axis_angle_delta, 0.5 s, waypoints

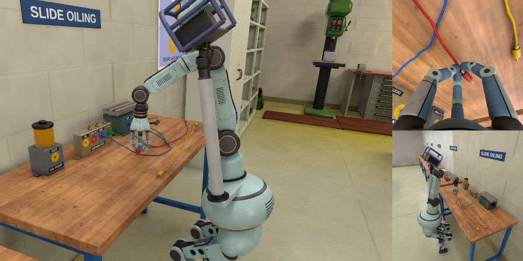R 296 208 73, 0 5 -100, -65 76 4, 2, tips 0 -4 147, 13 7 146, -8 4 147. Base. Camera -528 1111 575, 48 -82 -32, -85 -52 5

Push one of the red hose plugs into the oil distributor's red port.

position: 3.3 0.5 2.1; rotation: 0.03 0.01 -1.00 20.7; gripper: 0.0; thumb: 0.0 0.9 -0.5; index: -1.1 -0.7 -0.5; middle: 1.3 -0.7 -0.8
base: 0.0 0.0 0.0
